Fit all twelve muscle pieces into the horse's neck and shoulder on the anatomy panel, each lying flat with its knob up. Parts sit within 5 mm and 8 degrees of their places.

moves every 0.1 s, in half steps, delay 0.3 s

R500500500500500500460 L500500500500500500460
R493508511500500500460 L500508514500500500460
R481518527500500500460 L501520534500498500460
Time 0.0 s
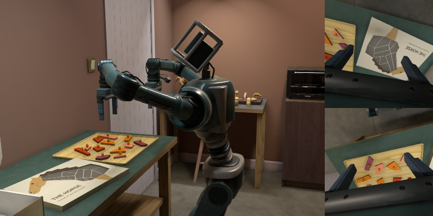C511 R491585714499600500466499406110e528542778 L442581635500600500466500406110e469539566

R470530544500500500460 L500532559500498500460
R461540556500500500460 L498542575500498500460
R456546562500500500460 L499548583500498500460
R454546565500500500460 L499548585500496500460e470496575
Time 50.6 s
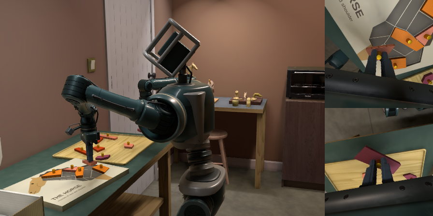C511 R480611705500600500472500404012e537561754 L422625617499600500458500591011e431538549

hold
R500500500500482500500 L500516502
R500500500500462500500 L499530504500502500500
R500500500500444500500 L499536504
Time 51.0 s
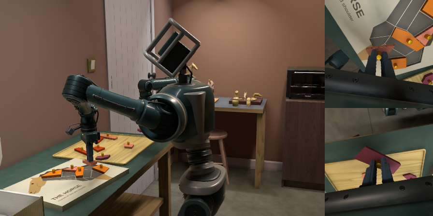C511 R480611706500600500472500404012e537561754 L423625618499600500458500591011e431538550

R500500500500434500500 L498532502e489526506
R500498500500442500500 L500520502e490528499
R500498500500456500500 L500510502e493522495
R500500500500474500500 Le497510496
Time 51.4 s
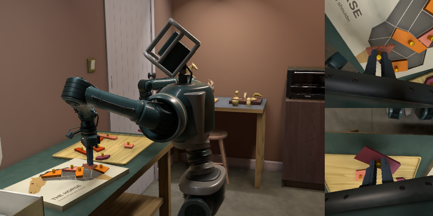C511 R480611705500600500498500400012e537562754 L422630618499600500459500591011e429540552

hold
hold
L500512502502502498500
L500524502
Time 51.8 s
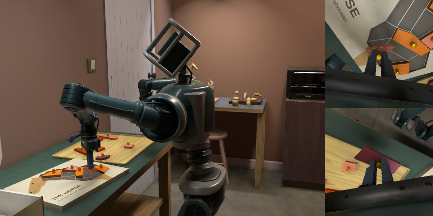C511 R480611705499600500531501405012e537562754 L422633619499600500459500591011e427545551

L500528500
L500524500
L500520500
L500518500
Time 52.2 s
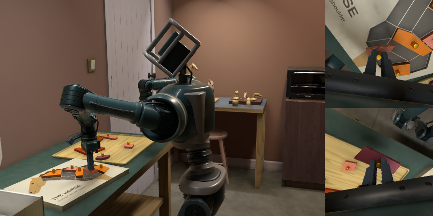C511 R480611705499600500532501405012e537562754 L422635619500600501460500591011e427547551

L499512494
L499508490
L499504492
L500504498
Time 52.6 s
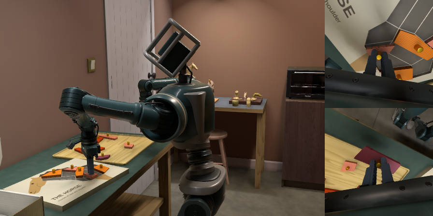C511 R480611705499600500531501405012e537562754 L422640619500600501460500591011e426549553

hold
L500504500
L500502500
hold
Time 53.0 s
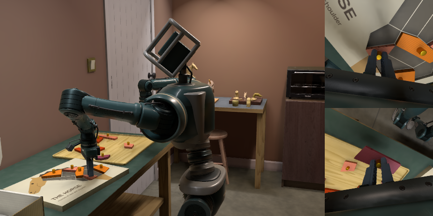C511 R480611705499600500531501405012e537562754 L422642618500600501460499591011e426550551

hold
L500502500500500500511
hold
hold
hold
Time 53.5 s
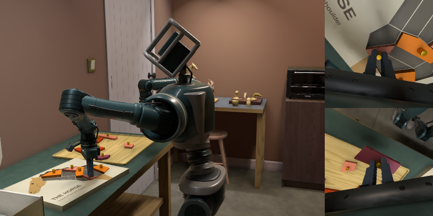C511 R480611705499600500531501405012e537562754 L422642618500600501460500592011e426550552

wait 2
R483504482500496500500 L500476500
R464508460500492500500 L501450496
R448512442500488500500 L509436477500502500500
R436514432500486500500e390480478 L518434453500504500500e531464441
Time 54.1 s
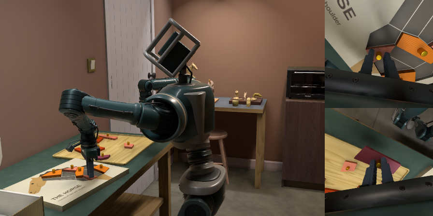C511 R480611705499600500532501405012e537562754 L422642618500600500460500591022e426550552

R436514426500486500500e389480468 L524440436500506500500
R434514426500486500500e394488460 L528452426500506498500e542498410
R434516426498484500500e399496453 L532460421500506498500e546520403
R434514426498484502500 L532460419500506500500e554522406
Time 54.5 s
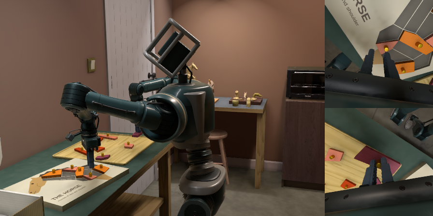C511 R468614692500600501541501409012e518559751 L425628611500600501461499592022e430544543

R434514426500486502500 L530460421498506500500
R434516428500486502500 L530462423498506500500
R434516428500484500500 L524468436
R434514428500484500500 L518476451500504498500
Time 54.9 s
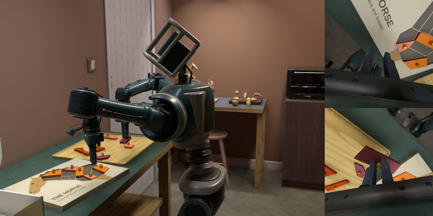C511 R453617676500600500551500414012e495557741 L431618593500600501466499594022e441545523

R434514428498484502500e437506424 L511486474
R432514428498486502500 L503496492
R432514428500486502500
R434516428500484502500
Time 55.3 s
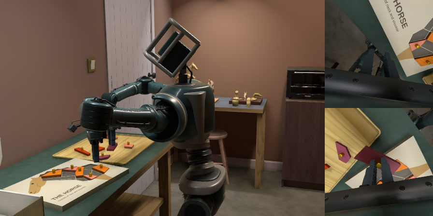C511 R438621660501600501560500420012e478559726 L436612581500600501469499595022e453552508

R434518428500484502500
R439522433498486500500
R455532451498488500500e479520436
R475538475500492502500e489516461
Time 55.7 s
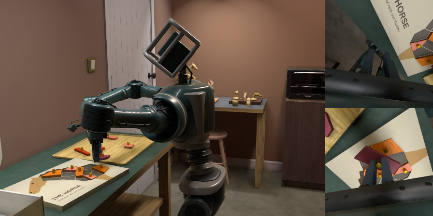C511 R424624644500600501569501428012e466562708 L436612580500600500469500595022e454552507

R489528493500496502500
R496512501
R498504502
hold
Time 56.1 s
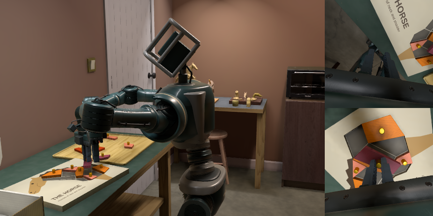C511 R416631635500600501574501433012e461567693 L436612580500600500469500595022e454552507

hold
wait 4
R502500502
hold
hold
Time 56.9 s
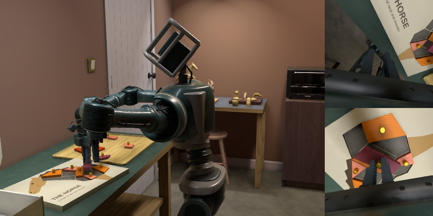C511 R415632635500600500575501433012e461568693 L436612580500600500469500595022e454552507

hold
R498510498503498492500
R497520496508498485500
R499522494508500485500
R499520496505500491500
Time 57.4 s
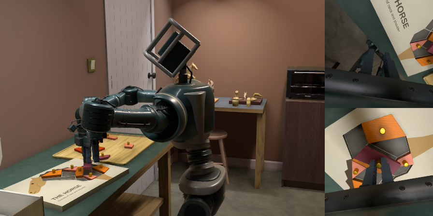C511 R415632635500600501575501433012e461568693 L436612580500600500469500595022e454552507

R498516500
R498510500
R498506498500500500500
R496504499
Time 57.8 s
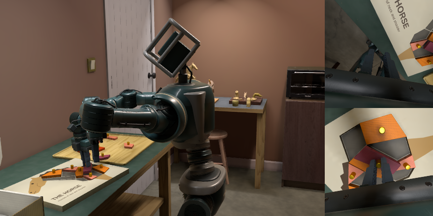C511 R415637634510599505575496434012e460571686 L436612580500600500469500595022e454552507

R498504498497500506500
R500504500494500513500
R502502502492500513500
R502504502493500511500
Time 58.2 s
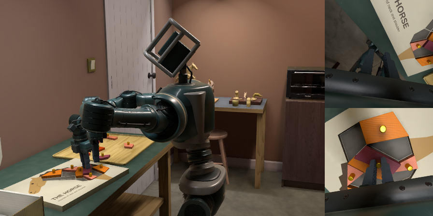C511 R414638634510599506575496434012e460572685 L436612580500600500469500595022e454552507

R502506502497500506500
R502506502
R502506500
R500508500
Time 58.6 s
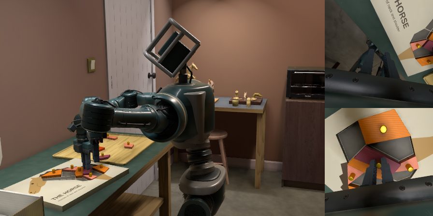C511 R415639634501600501575500434012e461572691 L436612580500600500469500595022e454552507

R500506500
R500504500
hold
hold
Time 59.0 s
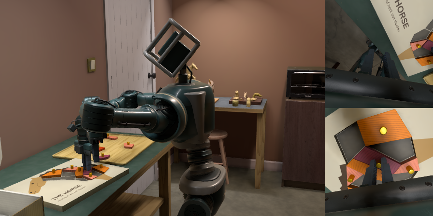C511 R415641635500600500575500434012e461573692 L436612580500600501469500595022e454552507

R500502500500500500510
hold
hold
hold
hold
